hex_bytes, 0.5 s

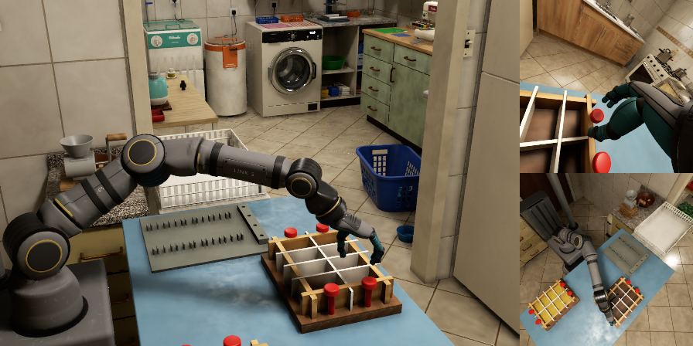R 194 613 1003, 6 98 18, 95 0 -32, 50, tips 13 8 105, 20 71 105, 5 71 105. Base. Camera 752, -1 39 92, 100 2 0

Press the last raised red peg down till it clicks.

6CF58851D8008008005B9800800800800800800800800800800800800
